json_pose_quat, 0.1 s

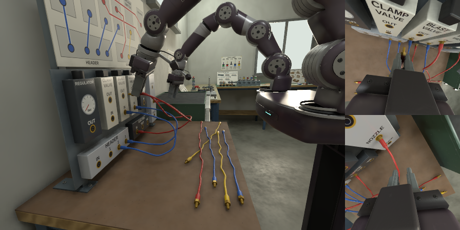R 548 -296 192, 27 -4 -96, -43 -90 -8, 25. L 582 100 266, 44 -17 -88, 1 -98 20, 12. Base. Camera 335 647 330, 22 -94 -25, -98 -21 -4
{"right": {"position": [0.548, -0.296, 0.192], "rotation": [0.010, -0.965, 0.224, -0.138], "gripper": 0.025}, "left": {"position": [0.582, 0.100, 0.266], "rotation": [0.096, 0.969, 0.028, 0.225], "gripper": 0.012}, "base": [0.000, 0.000, 0.000]}

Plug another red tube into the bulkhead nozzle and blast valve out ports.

{"right": {"position": [0.503, -0.291, 0.168], "rotation": [-0.047, -0.935, 0.327, -0.131]}, "left": {"gripper": 0.000}}
